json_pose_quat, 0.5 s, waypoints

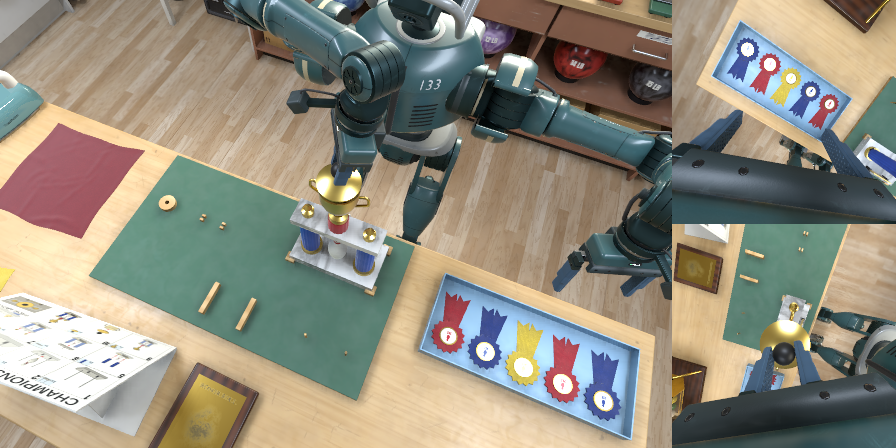R 416 -12 416, 9 -16 -98, -86 -51 0, 29. L 382 462 295, 20 7 -98, 34 -94 1, 110. Base. Camera 771 136 984, -41 -18 -90, -41 91 1
{"right": {"position": [0.416, -0.012, 0.416], "rotation": [0.048, 0.865, -0.493, 0.080], "gripper": 0.029}, "left": {"position": [0.382, 0.462, 0.295], "rotation": [0.015, -0.979, -0.172, -0.105], "gripper": 0.110}, "base": [0.000, 0.000, 0.000]}

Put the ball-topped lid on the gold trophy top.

{"right": {"position": [0.416, -0.012, 0.405], "rotation": [0.048, 0.865, -0.494, 0.080], "gripper": 0.000}}
